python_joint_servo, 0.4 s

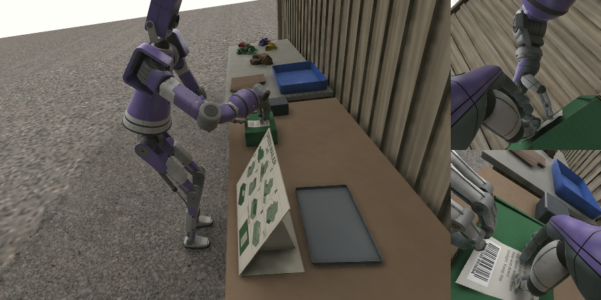R joints 71 27 -58 83 76 -65 -40, 508 -23 876, 1 1 -100, 18 98 1, 21, tips 16 30 123, 21 64 124, 4 68 124, -13 70 121. L joints 36 20 -79 104 -77 -78 90, 421 -25 893, 85 3 -52, -53 6 -85, 14, tips 15 -33 124, 21 -61 125, 4 -61 125, -12 -62 122. Torso joints 471. Base. Camera 453 -1324 1532, -11 84 -53, 99 4 -13
right.servo_j([1.233, 0.475, -1.010, 1.452, 1.335, -1.129, -0.697])
right.gripper.move(0.021)
right.move_thumb(0.016, 0.030, 0.123)
right.move_index(0.021, 0.064, 0.124)
right.move_middle(0.004, 0.068, 0.124)
right.move_ring(-0.013, 0.070, 0.121)
left.servo_j([0.634, 0.341, -1.386, 1.812, -1.350, -1.366, 1.573])
left.gripper.move(0.014)
left.move_thumb(0.015, -0.033, 0.124)
left.move_index(0.021, -0.061, 0.125)
left.move_middle(0.004, -0.061, 0.125)
left.move_ring(-0.012, -0.062, 0.122)
torso.move(0.471)
base.move(0.000, 0.000, 0.000)

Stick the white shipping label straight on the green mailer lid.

right.servo_j([1.232, 0.478, -1.008, 1.457, 1.334, -1.131, -0.695])
right.gripper.move(0.019)
right.move_thumb(0.015, 0.032, 0.123)
right.move_middle(0.004, 0.067, 0.125)
right.move_ring(-0.013, 0.065, 0.121)
left.move_thumb(0.015, -0.032, 0.124)
left.move_ring(-0.012, -0.061, 0.122)
